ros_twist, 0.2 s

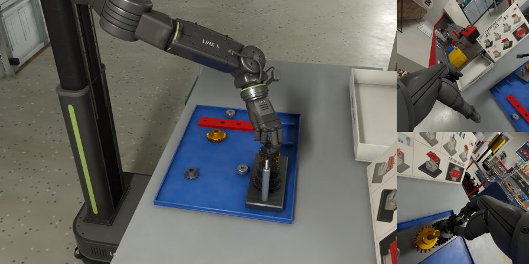R 596 -441 149, 2 -3 -100, 57 -82 3, 18, tips 13 25 104, 20 56 105, 5 55 105, -9 36 47, -18 35 43. L 501 -102 486, 0 0 -100, -100 0 0, 81, tips 13 10 103, 18 -89 104, 3 -90 105, -11 -90 102, -24 -88 86. Base. Camera 644 -1302 797, -20 79 -58, 98 22 -4

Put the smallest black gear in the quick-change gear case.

right_twist: {linear: {x: 0.001, y: 0.000, z: -0.068}, angular: {x: 0.00, y: 0.00, z: 0.00}}
right_gripper: {position: 0.003}
right_thumb: {thumb_x: 0.000, thumb_y: 0.000, thumb_z: 0.000}
right_index: {index_x: 0.000, index_y: 0.000, index_z: 0.000}
right_middle: {middle_x: 0.000, middle_y: 0.000, middle_z: 0.000}
right_ring: {ring_x: 0.000, ring_y: 0.000, ring_z: 0.000}
right_little: {little_x: 0.000, little_y: 0.000, little_z: 0.000}
left_twist: {linear: {x: 0.000, y: 0.000, z: 0.000}, angular: {x: 0.00, y: 0.00, z: 0.00}}
left_gripper: {position: 0.081}
left_thumb: {thumb_x: 0.000, thumb_y: 0.000, thumb_z: 0.000}
left_index: {index_x: 0.000, index_y: 0.000, index_z: 0.000}
left_middle: {middle_x: 0.000, middle_y: 0.000, middle_z: 0.000}
left_ring: {ring_x: 0.000, ring_y: 0.000, ring_z: 0.000}
left_little: {little_x: 0.000, little_y: 0.000, little_z: 0.000}
cmd_vel: {linear: {x: 0.000, y: 0.000}, angular: {z: 0.00}}
